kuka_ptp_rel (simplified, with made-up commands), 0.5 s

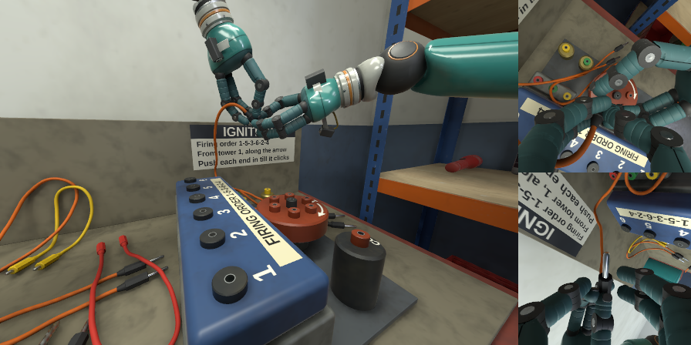R joints 71 61 -48 100 112 -32 -158, 570 -40 1091, 37 87 -32, -82 15 -55, 27, tips 0 -23 146, 12 21 147, -12 21 147. L joints 102 35 -55 68 -83 87 -72, 568 -23 1106, 9 -40 -91, -63 -73 26, 0, tips 0 6 143, 12 -1 143, -12 -18 148. Torso joints 469. Base. Head -4 13. Camera 201 -7 1071, 97 -7 -23, -7 -100 0

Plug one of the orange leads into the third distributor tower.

R: PTP_REL {A1 11.57, A2 -2.79, A3 -5.44, A4 -8.65, A5 1.03, A6 -17.05, A7 8.21}
R: GRIP(23.6)
R: SET_thumb({thumb_x 0.0, thumb_y 1.0, thumb_z -0.6})
